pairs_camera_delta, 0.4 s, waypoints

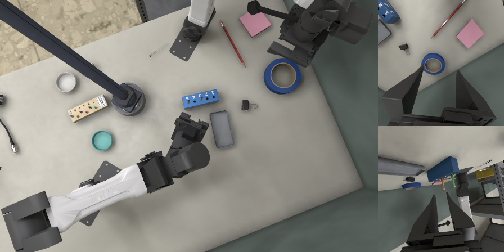R 13 -14 834, 33 -75 58, -91 -41 -1, 25. L 234 -234 781, 2 11 99, 49 -87 8, 75. Camera 930, 1 -9 -100

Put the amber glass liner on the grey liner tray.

R: position x=+22 y=-63 z=+34 rotation rx=+5.0 ry=+3.7 rz=-5.2
